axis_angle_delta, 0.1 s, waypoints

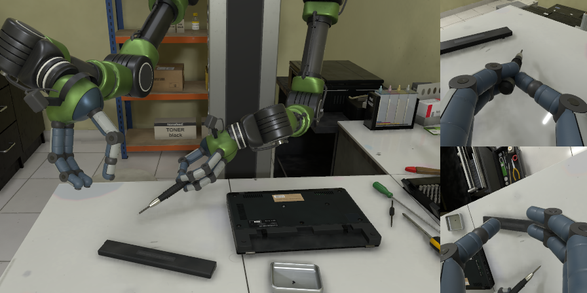R 798 -332 175, 43 25 -86, -21 -90 -37, 30, tips 0 -24 145, 12 23 147, -12 23 146. L 608 -203 59, 63 -69 -37, -76 -65 -8, 0, tips 0 9 142, 12 -3 144, -12 -12 147. Camera 1342 -179 455, -91 6 -40, 7 100 1

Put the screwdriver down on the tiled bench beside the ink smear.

right position: 0.0 0.1 0.0; rotation: -0.80 -0.47 0.38 1.0; gripper: 2.9; thumb: 0.0 0.0 0.0; index: 0.0 0.0 0.0; middle: 0.0 0.0 0.0
left position: -0.2 -0.9 -2.5; rotation: 0.58 0.66 0.48 0.7; thumb: 0.0 -1.9 -0.9; index: 0.0 0.9 -0.4; middle: 0.0 2.8 -1.6
